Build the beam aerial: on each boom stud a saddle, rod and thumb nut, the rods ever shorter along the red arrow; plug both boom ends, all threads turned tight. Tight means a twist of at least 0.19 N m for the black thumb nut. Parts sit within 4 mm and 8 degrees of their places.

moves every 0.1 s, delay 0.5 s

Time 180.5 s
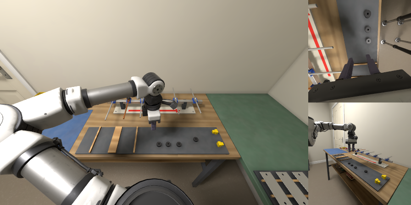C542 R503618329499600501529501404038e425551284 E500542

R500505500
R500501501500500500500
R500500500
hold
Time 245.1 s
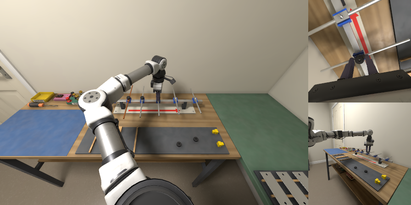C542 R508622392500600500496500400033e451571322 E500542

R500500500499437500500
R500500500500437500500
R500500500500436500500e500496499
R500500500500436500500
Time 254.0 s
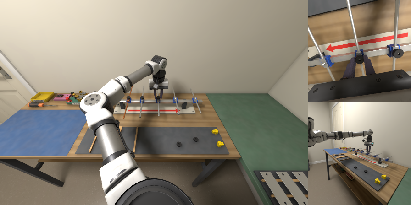C542 R508621392500600500400500501025e451574323 E500542

hold
R501500499
hold
hold
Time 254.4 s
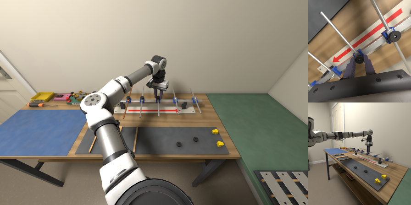C542 R508621392501600500410501544025e451574323 E500542

hold
hold
hold
R500490500
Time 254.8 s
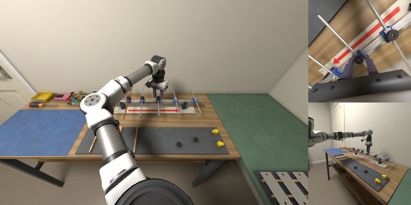C542 R507621392500600500411501546033e451574323 E500542

R501480497500498500505
R507477481500487500500
R514484462500475501500
R519492448500465501500
R521497442499459500500
R521501440499455500500
R522502440499452500500
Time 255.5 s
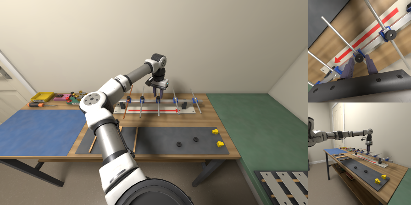C542 R508616391501600500410501544033e450571322 E500542

R522502440499449500500
R522501440499446499500
R522502440499446499500
R522504440499447500500
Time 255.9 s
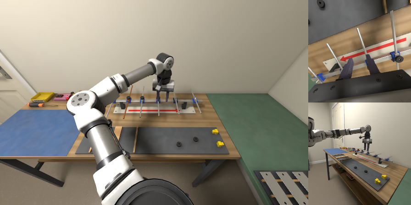C542 R515613371500600500400500496038e443567316 E500542

R521514444499450500500e505483498
R519526450499452499500
R513538466499456499500
R507543482499461500500
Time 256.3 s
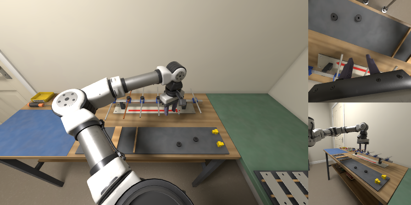C542 R524614347500600501427500432038e440560311 E500542

R503537494499471500500
R501525498500481499500
R500512499500491499500
hold
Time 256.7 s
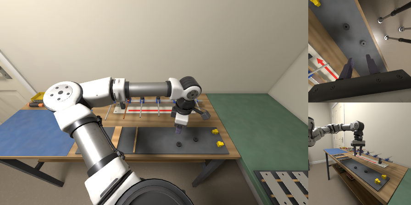C542 R532621325500600501487501401038e443555311 E500542

hold
hold
hold
hold
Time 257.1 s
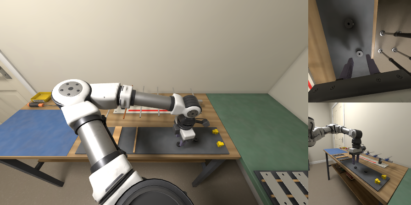C542 R533634323500600500523500403038e445556313 E500542

hold
R501506501
R501513501
R501518501
R501519501
R501516500
R500511500500500500478
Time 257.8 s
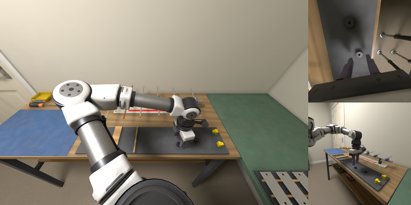C542 R533635323500600500524500403038e445557314 E500542

hold
hold
hold
R500500500
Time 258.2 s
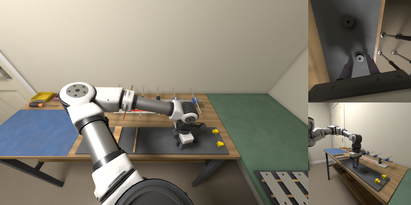C542 R533642323500600500524500403038e446560316 E500542

hold
hold
R500500500500500500490
hold
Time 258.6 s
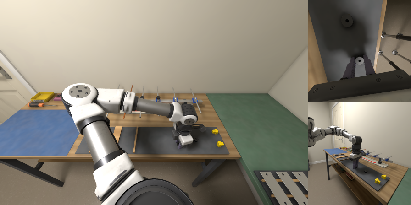C542 R533643323500600500524500403024e446561316 E500542

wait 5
R500489500
R500477500500498500500
R500465500500486500500
R500458500500473500500e496487491
R500454503500463500500e496491492
R500455508499459500500e497497496
R502463521499455500500e503497501
R503472533499452500500e508497505
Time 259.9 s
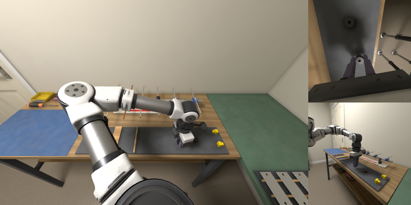C542 R533637323500600500526500404024e445558315 E500542

R504484542500449501500e511501510
R504492546500447501500e514499511
R505498548500444500500e515498511
R504499548500443500500e514505513
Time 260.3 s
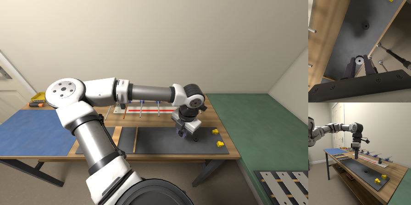C542 R533619325500600500571500429024e444554312 E500542

R504500548501443500500e517504514
R504500548500444500500e519498512
R505500548500446500500e522493511
R505500547500448500500e524495512
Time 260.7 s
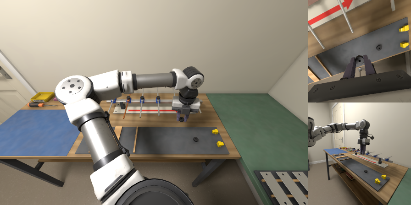C542 R535613345500600499600500504024e449553316 E500542

R504500548501450501500
R504500548501453501500
R505501547500457500500
R505502544500461500500
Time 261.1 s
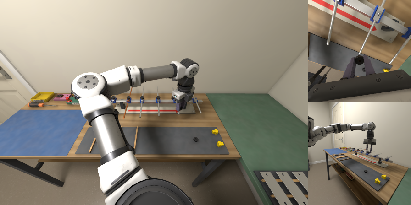C542 R537613362500600499574500567024e455554320 E500542

R503506533501470500500
R502508520501480500500
R501506509
R500503503500497500500
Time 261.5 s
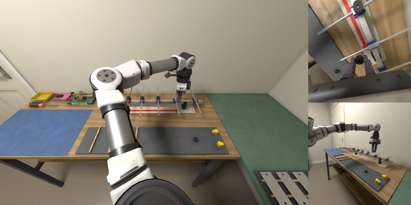C542 R538613381500600499516501599024e465552325 E500542

hold
hold
hold
hold
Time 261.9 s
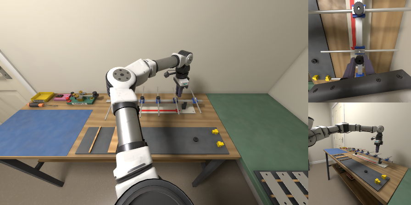C542 R539616393500600500478500597024e474554329 E500542

hold
R496501499
R493503498
R492504498
R494505499
R497506499
R499507500
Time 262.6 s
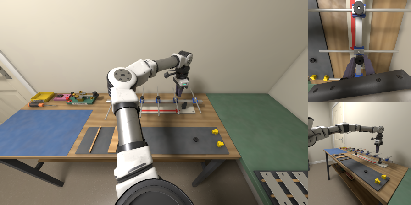C542 R539616393500600500477500597024e475554329 E500542

R500506500
R500506500
R500505500
R500504500
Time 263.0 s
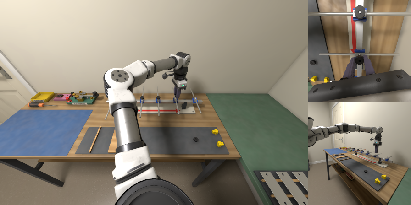C542 R537617392500600500477500597024e472555329 E500542

R500502500
hold
hold
R500500500500524500500
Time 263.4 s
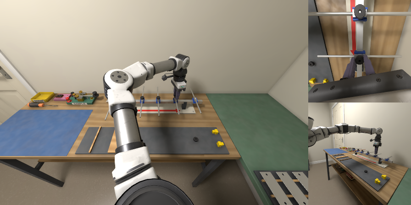C542 R536620392500600500477500597024e472556329 E500542

R501500500501547500500
R501500500501560499500
R500500500501561499500
R500500500501561499500
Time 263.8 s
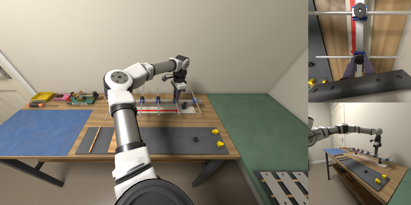C542 R536621392500600500477500597024e472556329 E500542

R500500500501561499500
R500500500501561499500
R500500500501561499500
R500500500501561498500
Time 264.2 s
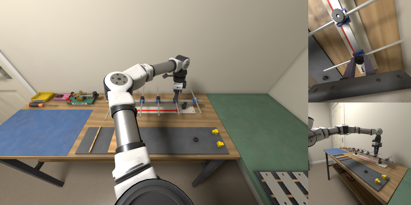C542 R537621392500600500538500592024e471559330 E500542

R500500500501561498500
R500500500501561498500
R500500500501561499500
R500500500501562499500
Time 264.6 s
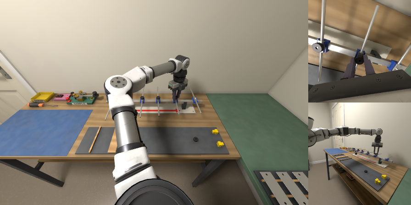C542 R536621392499600499591501542024e471562330 E500542

R500500500501562499500
R500500500501561499500
R500500500501561499500
R500500500501561499500
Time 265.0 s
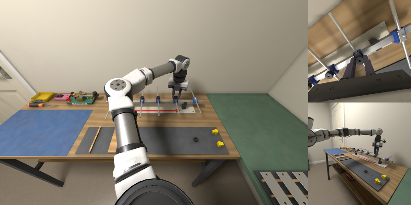C542 R536621392499600500587500450024e470565331 E500542

R500500500501561499500
R500500500501561499500
R500500500501561499500
R500500500502561499500
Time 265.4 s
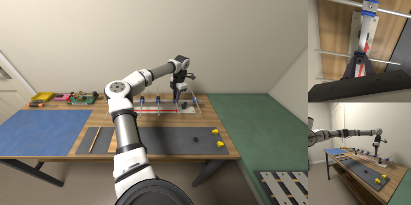C542 R537621392500600500530500404024e470567331 E500542

R500500500502561499500
R500500500502561499500
R500500500501561499500
R500500500501562499500
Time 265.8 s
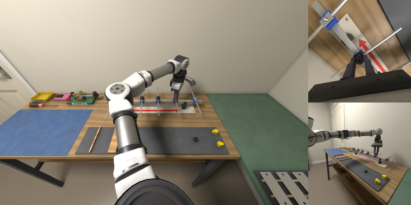C542 R537621392500600499448500415024e469570331 E500542

R500500500501558500510
R500500500501538500509
hold
R500500500500503499500
